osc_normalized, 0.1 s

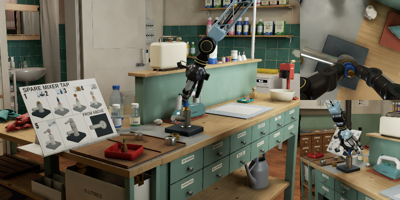R 731 248 175, 38 5 -92, 34 -93 9, 12, tips 0 -20 175, 30 96 175, 0 15 178, -30 101 174. Camera -391 1740 482, 66 -73 -17, -74 -67 0

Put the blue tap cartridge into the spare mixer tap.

[0.000, 0.000, -0.014, 0.000, 0.000, 0.000, 0.99, 0.000, 0.000, 0.000, 0.000, 0.000, 0.000, 0.000, 0.000, 0.000, 0.000, 0.000, 0.000]
